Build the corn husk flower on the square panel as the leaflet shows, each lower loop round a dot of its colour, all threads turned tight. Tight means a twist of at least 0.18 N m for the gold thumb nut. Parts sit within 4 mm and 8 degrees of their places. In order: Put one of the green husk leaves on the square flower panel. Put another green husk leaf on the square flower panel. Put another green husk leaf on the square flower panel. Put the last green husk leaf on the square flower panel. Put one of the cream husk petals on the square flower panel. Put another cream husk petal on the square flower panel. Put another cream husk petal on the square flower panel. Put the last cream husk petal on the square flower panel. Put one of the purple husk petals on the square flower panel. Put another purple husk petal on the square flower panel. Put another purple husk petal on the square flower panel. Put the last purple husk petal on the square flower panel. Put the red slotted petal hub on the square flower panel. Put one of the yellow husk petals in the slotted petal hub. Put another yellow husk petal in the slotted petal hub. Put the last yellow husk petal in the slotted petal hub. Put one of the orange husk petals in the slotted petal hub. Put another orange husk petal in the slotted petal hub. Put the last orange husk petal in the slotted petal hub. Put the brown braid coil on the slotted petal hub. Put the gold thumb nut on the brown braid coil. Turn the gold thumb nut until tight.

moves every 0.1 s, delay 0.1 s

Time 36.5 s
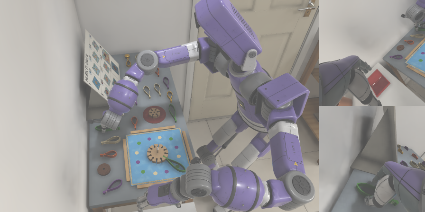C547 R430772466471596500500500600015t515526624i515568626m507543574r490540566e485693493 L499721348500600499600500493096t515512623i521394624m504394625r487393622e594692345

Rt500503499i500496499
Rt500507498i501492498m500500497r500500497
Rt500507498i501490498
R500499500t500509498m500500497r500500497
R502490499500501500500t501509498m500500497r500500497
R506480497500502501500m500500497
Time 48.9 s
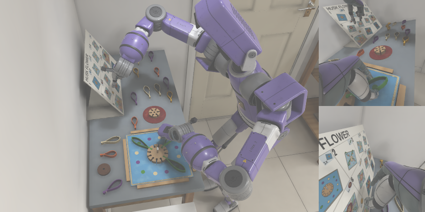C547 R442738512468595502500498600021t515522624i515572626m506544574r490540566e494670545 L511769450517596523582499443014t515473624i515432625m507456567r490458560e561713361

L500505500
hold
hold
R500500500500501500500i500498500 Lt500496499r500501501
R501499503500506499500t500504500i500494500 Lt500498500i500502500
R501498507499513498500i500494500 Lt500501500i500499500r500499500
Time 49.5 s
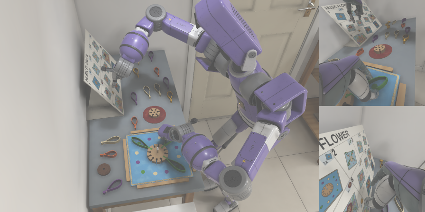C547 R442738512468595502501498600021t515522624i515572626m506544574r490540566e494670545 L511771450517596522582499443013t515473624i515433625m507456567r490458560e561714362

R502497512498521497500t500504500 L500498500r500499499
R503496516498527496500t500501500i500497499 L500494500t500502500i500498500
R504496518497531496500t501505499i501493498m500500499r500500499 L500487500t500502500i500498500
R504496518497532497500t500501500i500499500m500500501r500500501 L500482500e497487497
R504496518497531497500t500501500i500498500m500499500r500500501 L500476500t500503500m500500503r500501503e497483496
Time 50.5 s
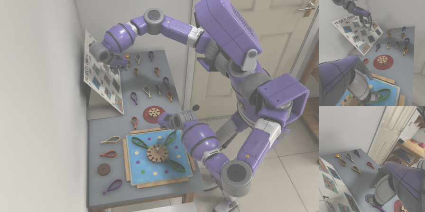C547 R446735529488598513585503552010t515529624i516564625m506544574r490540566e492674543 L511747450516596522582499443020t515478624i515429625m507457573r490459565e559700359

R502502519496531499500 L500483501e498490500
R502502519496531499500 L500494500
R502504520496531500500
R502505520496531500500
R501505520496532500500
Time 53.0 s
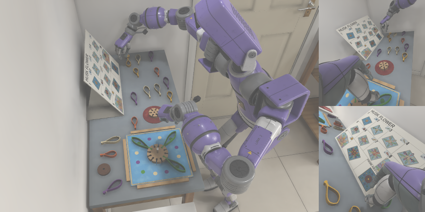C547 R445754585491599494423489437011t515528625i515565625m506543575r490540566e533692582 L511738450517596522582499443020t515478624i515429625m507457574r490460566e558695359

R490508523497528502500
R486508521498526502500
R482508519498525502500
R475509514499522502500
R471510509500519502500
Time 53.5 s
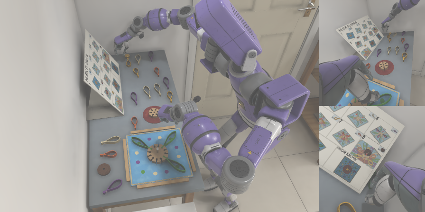C547 R438758597485599493402484485011t515528625i515565625m506543575r490540566e534691582 L511738450517596521582498443020t515478624i515429625m507457574r490460566e558695359

R471509502501513501500
R476508498501508500500
R483506497501504500500
R489504498501502500500
R495502499
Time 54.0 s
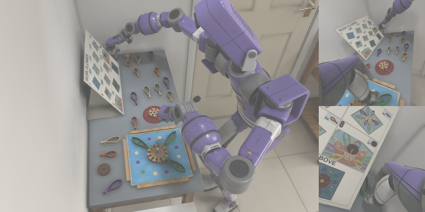C547 R425762598482598496402483507011t515528625i515565625m506543575r490540566e521692576 L511738450517596521582498443020t515478624i515429625m507457574r490460566e558695359

R498501499500501500500
hold
hold
R498506497500499500500
R496512494500498500500
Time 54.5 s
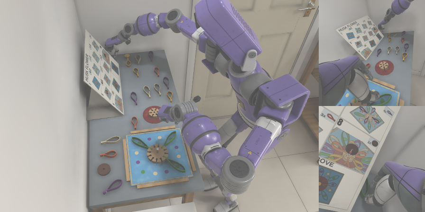C547 R424763598482598496402483508011t515528625i515565625m506543575r490540566e520692575 L511738450517596521582498443020t515478624i515429625m507457574r490460566e558695359

R496515495
R498514497
R500513499
R500512500
hold
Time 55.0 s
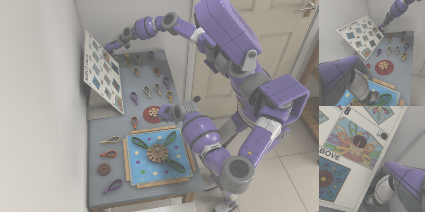C547 R423770596482598496402483507011t515528625i515565625m506543575r490540566e515695572 L511738450517596521582498443020t515478624i515429625m507457574r490460566e558695359

Rt500500499
Rt499507499i500495500
R500502500t500506500
Rt500505500i501495500
Rt500503500i501495500
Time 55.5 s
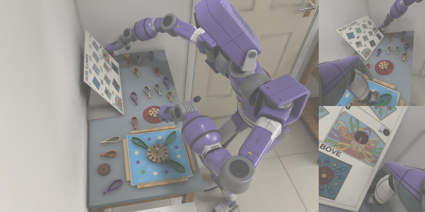C547 R423772596482598496402483507005t515533624i515562626m506543575r490540566e515696572 L511738450517596521582498443020t515478624i515429625m507457574r490460566e558695359

Rt500504500i501495500
Ri501495500
Rt499504500i500495500
Rt499505500i500495500
Rt500503500
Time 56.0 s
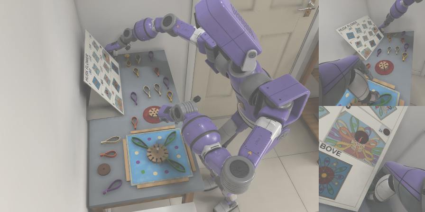C547 R423772596482598496402483507000t515537625i516555626m506543575r490540566e515696572 L511738450517596521582498443020t515478624i515429625m507457574r490460566e558695359

Rt500504499i501495498m500500499
Rt501507497i502492496m500500497r500500497
hold
Rt500509497i501491497m500500497r500500497
Rm500500497r500500497
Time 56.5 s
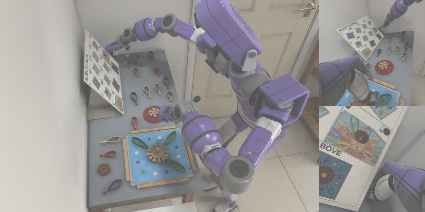C547 R423772596483598496402483507000t516539624i517554625m506543572r490540564e515696572 L511738450517596521582498443020t515478624i515429625m507457574r490460566e558695359

Ri501490498m500500497
Rm500500497r500500497
hold
R502496501m500500497r500501498
R507489503
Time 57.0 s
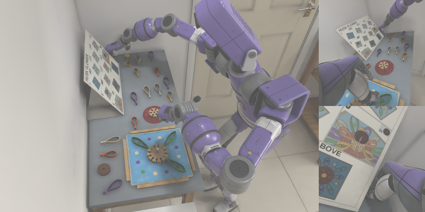C547 R423772596482598496402483507000t515539624i516553626m506543568r490540560e515696572 L511738450517596521582498443020t515478624i515429625m507457574r490460566e558695359

R514484505
R522482507t501507498i501493498m500501498r500501499
R529483507i501494498m500501500
R533485508
R532487508r500500501
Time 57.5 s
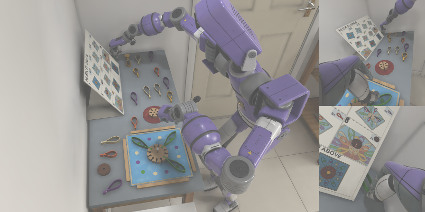C547 R432764599482598496402482507000t514538625i517552626m506544565r490542558e528691580 L511738450517596522582498443020t515478624i515429625m507457574r490460566e558695359

R526489506
R516493503t501509497i501494498
R506497501m500500499r500500499
hold
R500500500
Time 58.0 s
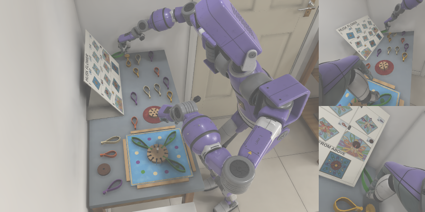C547 R443759602482598496402483507000t515538625i517551625m506544566r490542559e540687585 L511738450517596522582498443020t515478624i515429625m507457574r490460566e558695359

hold
hold
R505500508500499500500
R511500517
R522499518500498500500
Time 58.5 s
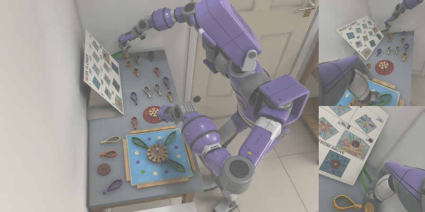C547 R444759604482598496402483506000t515538625i517551625m506544565r490542558e541688585 L511738450517596522582498443020t515478624i515429625m507457574r490460566e558695359

R531498513500496500500t502509498i501496499
R537497506500494500500t502507498i501497499m500500501r500500501e536505506
R539498498500491500500i500497499m500500502
R537502485499487500500r500499502
R533505473499483500500m500500502
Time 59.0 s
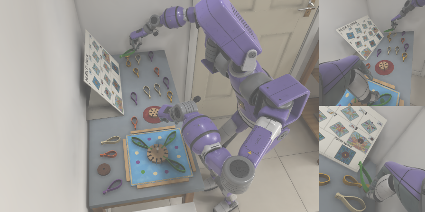C547 R460758608483598495402482497000t515538625i517551626m506544566r490542558e556690587 L511738450517596522582498443020t515478624i515429625m507457574r490460566e558695359

R528507465500480500500t502508498
R525507462500479499500t502509497i501496498e519510499
R525507460499478499500t502510497i501495498m500500499r500501499e518511498
R523507462499479500500i501494498m500500498e514508498
R520506468500482500500r500501498e510504499
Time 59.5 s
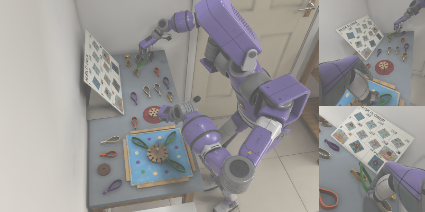C547 R477762588486598489410482459000t515538625i517551625m506544567r490542559e570694587 L511738450517596521582498443020t515478624i515429625m507457574r490460566e558695359

R515505475500486499500m500500498e508504498
R508503487499493499500e504503499
R502501495t502508498i500497499
Rt502507498i500498499m500500501r500500501
R500500500m500500502r500499502
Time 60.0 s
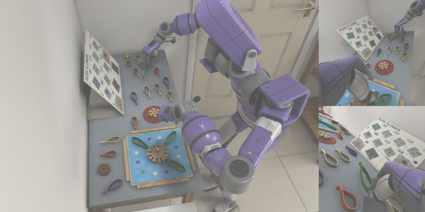C547 R483764579488598486418482445000t515538625i517551625m506544565r490542558e574696586 L511738450517596521582498443020t515478624i515429625m507457574r490460566e558695359

Rm500500503
R499504500500502497500t502508498
R498509500501504493500
R497512500501506491500
R497514500501506491500
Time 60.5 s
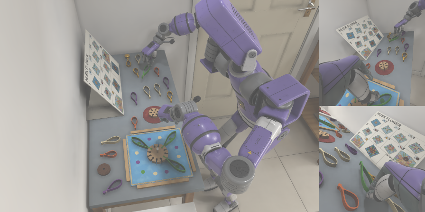C547 R482766579494599487415488448000t515538625i517551625m506544568r490541560e571694587 L511738450517596521582498443020t515478624i515429625m507457574r490460566e558695359

R499513500501504494500
R500511500
R500506500
hold
hold
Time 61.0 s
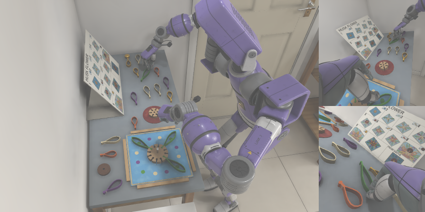C547 R482772579501599488412495452000t515538625i517551625m506544568r490541560e566692587 L511738450517596521582498443020t515478624i515429625m507457574r490460566e558695359

R500500500t501506498r500500501 L501497487499496500500
Rt500502499i500499500r500500501 L502494473498491501500
R500496500t500499500i500501500r500500499 L504490457497486502500e535489479
R500491500t500499500i500502501r500500499 L505487446496483502500e545486476
R500487500t501498500i500502501 L505486440495481502500e548487479
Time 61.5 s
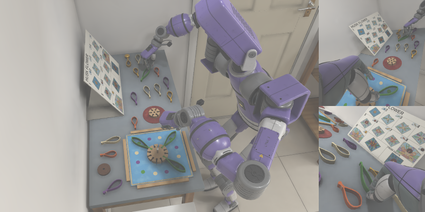C547 R482770579501599488412495452000t515536625i517551625m506544568r490541560e566692587 L512735436511597520590498457020t515478624i515429625m507457574r490460566e567692353

R500484499500499500500t501500500 L505487439495480502500e548489484
R500483499500494500500t500497500i499505501 L504487438495480502500e549490487
R499484498501487500500t500492500i498513501m500500503r500499503 L504487438494480501500
R498489497501478500500t500488499i498516500m500499505r500499505 L504488437494479500500
R497494496501471500500t500485499i499516499r500499505e478510500 L504489438494480500500
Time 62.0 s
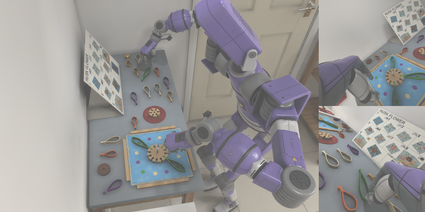C547 R482762578502599489420495441006t515531625i516560627m506544569r490541561e566689587 L514728402502599514600499493020t515478624i515429625m507457574r490460566e593687345

R497497495502468500500t500490500m500500503r500500504 L504490438494480500500
R497498495502468501500t500496500m500500502 L504490439494480499500
R498497495501468501500 L504490439494479499500
R498498496501467501500 L503491441494480499500
R498499495501467501500t500501500e469501493 L503493453495485499500
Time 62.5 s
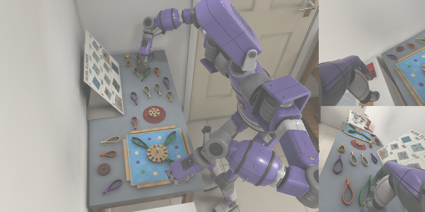C547 R481760576505600494468496405023t515520624i515573626m506543574r490540566e552692587 L516722368499600504595500531020t515478624i515429625m507457574r490460566e608685344

R498499495502468501500e469501494 L502496469497490499500
R497499495501467501500e470498492 L501498483498494499500e501497501
R498500496501468501500
R498500496501468502500
R499502496501468501500
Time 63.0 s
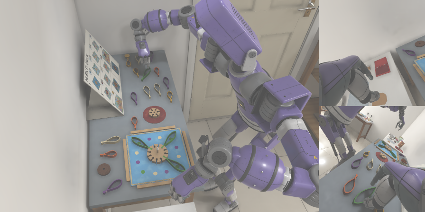C547 R480760574504600499528498404023t515521625i515573626m506543574r490540566e535691583 L517721356500600500590500544020t515478624i515429625m507457574r490460566e611684344

R498502495500467501500 L500500500
R498502495500468501500
R499503496500470501500
R499503496499472501500
R499504497499476501500
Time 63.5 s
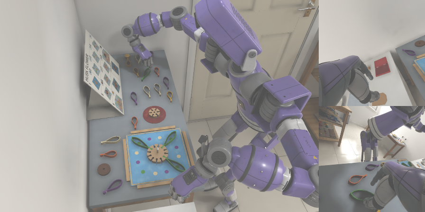C547 R479761571502600500577499436023t515521625i515573626m506543574r490540566e525690578 L517721356500600499590500544020t515478624i515429625m507457574r490460566e610684344

R498505497500482501500
R499504498500485501500
R500504498500487501500
R500502499500493500500
hold
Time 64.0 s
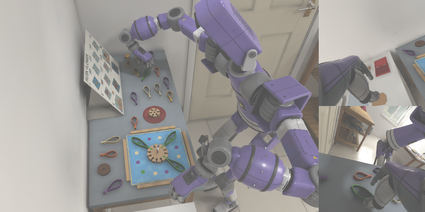C547 R478763570500600500593500463023t515521625i515573626m506543574r490540566e521690576 L517721356500600499590500544020t515478624i515429625m507457574r490460566e610684344

hold
hold
R502509503
R504518505t500503500i500496500
R503521504t500505500i500494500
R501517501t500505500i500494500
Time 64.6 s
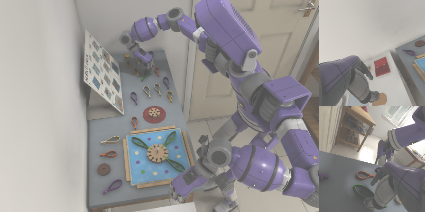C547 R479766571500600500593500463023t515521625i515573626m506543574r490540566e520691576 L517721356500600500590500544020t515478624i515429625m507457574r490460566e610684344

R500510500t500505500i500494500
Rt499505500i500494500
Rt499502499i500496499
Rt500506498i501492497m500500498r500500498
Rt501509498i501491497m500500497r500500497
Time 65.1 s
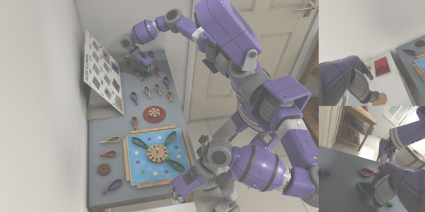C547 R479772571500600500593500463014t515526625i515566626m506543574r490540566e519691575 L517721356500600500590500544020t515478624i515429625m507457574r490460566e610684344

Rm500500497
R500498500t501510498m500500497r500500497
R500488499i501492498m500500497r500500497
R500476499m500500497
R500465498500499500500m500500497r500500497
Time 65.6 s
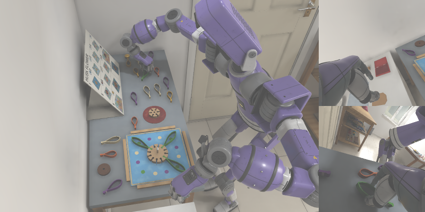C547 R479770571500600500593500463014t515526624i515565625m507544570r490540561e519691575 L517721356500600499590500544020t515478624i515429625m507457574r490460566e610684344

R500460493500496500500
R500468474501487500500t501509498m500500497r500501497
R500478454502477499500
R500487442503471499500m500500497r500501498
R501491439503470499500e474495484
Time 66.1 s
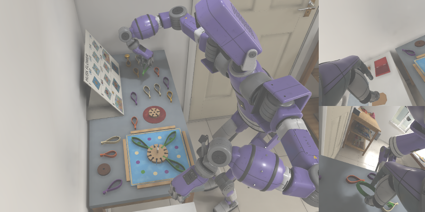C547 R479753560500600502598500482014t515526624i515565625m507544566r490541557e522689577 L517720356500600499590500544020t515478624i515429625m507457574r490460566e610684344

R501492438503469499500e468493478
R501492439502469500500m500501499r500502499e465491472
R501492437502468500500
R501492437502469501500
R501494439502470501500e464486453
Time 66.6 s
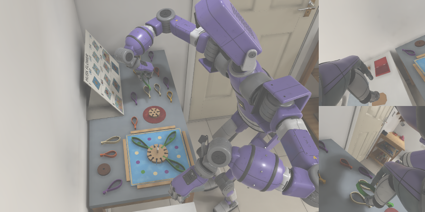C547 R480748527497600507591500541014t515526624i515565625m507545563r490543556e505685563 L517721356500600499590500544020t515478624i515429625m507457574r490460566e610684344

R502495438501469501500e466477446
R502495438501469502500e472475440
R502495437501468502500e477475434
R501496438501468502500e483483434
R501497438501468502500e491480434
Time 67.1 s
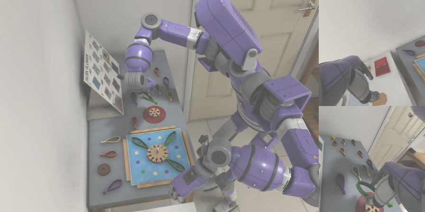C547 R480745493490599507554500584014t515526624i515565625m507545563r490543556e488674533 L517721356500600499590500544020t515478624i515429625m507457574r490460566e610684344

R501498439500469503500e497483437
R501499439500469503500e501492442
R502499438499468503500e504498446
R502502439499468503500e507500451
R501501438498468503500e510500454
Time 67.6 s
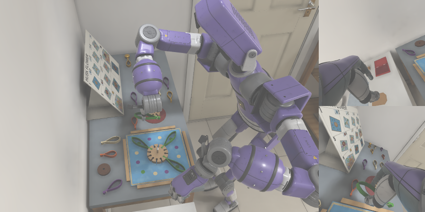C547 R480744463483599502503499600014t515526624i515565625m507545563r490543556e486668499 L517721356500600499590500544020t515478624i515429625m507457574r490460566e610684344

R501502438498469503500e512501458
R500501439498469503500e513502462
R500502440498468503500e511507469
R500506444497470502500
R499511449497473502500
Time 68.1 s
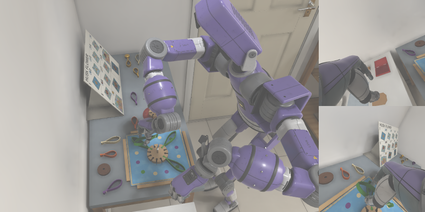C547 R481745425481597488441499581014t515526624i515565625m507545563r490543556e492670477 L517720356500600499590500544020t515478624i515429625m507457574r490460566e610684344

R499520465498482502500
R499527482498490501500
R499529491498495500500e499524495
R498525495499497500500e497525500
R499514498e498517500
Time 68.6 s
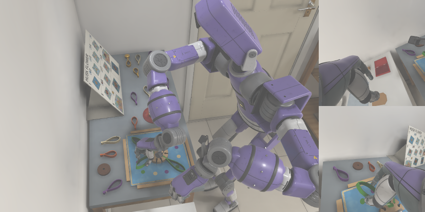C547 R481755408484597480420499560014t515526624i515565625m507545563r490544556e495678468 L517721356500600499590500544020t515478624i515429625m507457574r490460566e610684344

hold
hold
R499504501499500499500
R499508502498501497500
R500508502
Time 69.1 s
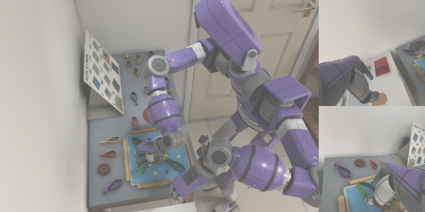C547 R481760407485597479419500558014t515526624i515565625m507545563r490543556e495683469 L517721356500600499590500544020t515478624i515429625m507457574r490460566e610684344

R501505502501500498500
R500505499505499496500
R498508497509500494500e505512492
R497510496510500493500e506520490
R497511496509500494500e507521490
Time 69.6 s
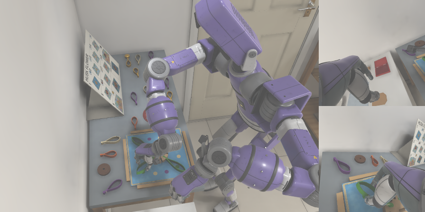C547 R480764408492599485419503559014t515526624i515565625m507545563r490543556e495687468 L517721356500600499590500544020t515478624i515429625m507457574r490460566e610684344

R498511498507500495500e506518493
R499510499505500496500e505515494
R500508499e503512497
R500506499501500500500e502510499
R500504500
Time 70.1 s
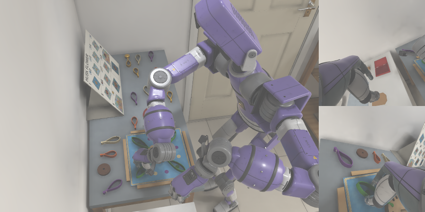C547 R480770407501600497419503559014t515526624i515565625m507545563r490543556e498696464 L517721356500600499590500544020t515478624i515429625m507457574r490460566e610684344

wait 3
Rt501505499i501496499
Rt500501500i500499500
Rt500499500i500501500
Rt500498500i500502500
Rt500498500i500502500
Rt500497500i500503500
Rt500497500i500504500
Rt500498500i500504500
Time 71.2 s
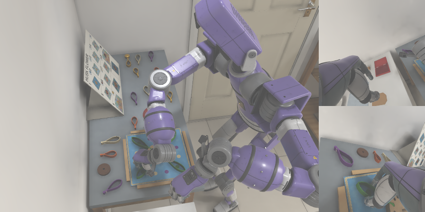C547 R480771407501600497419502559018t515523625i515568625m507545563r490543556e498697464 L517721356500600499590500544020t515478624i515429625m507457574r490460566e610684344

Ri500504500
hold
R500499500
R500495500
R499489500m500499502r500499502e498501504
R499484500i500499500m500499506r500498506e497503506
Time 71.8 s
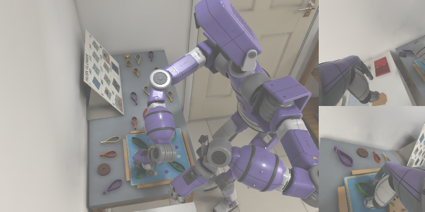C547 R480770407501600497419502559023t515521625i515573625m507545563r490543556e498697464 L517721356500600500590500544020t515478624i515429625m507457574r490460566e610684344

R500484505t500498500i500501500m500498507r500497506e494500508
R499484512501499500500m500499507r500498507
R497486526502497499500t500499500m499500505r500499505
R496493544504495498500m499501504
R494498557504494497500r500500502
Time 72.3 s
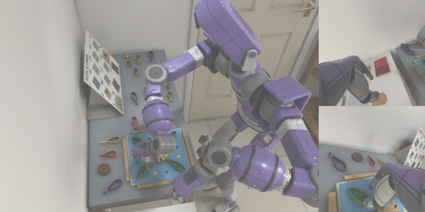C547 R479761413501600499418502557024t515520625i515573625m507543572r490540564e493695471 L517721356500600500590500544020t515478624i515429625m507457574r490460566e610684344

R494499562505493497500e480482552
R494499563506493497500e485479551
R495499561506494497500
R495499561505494497500
R495499561505493497500
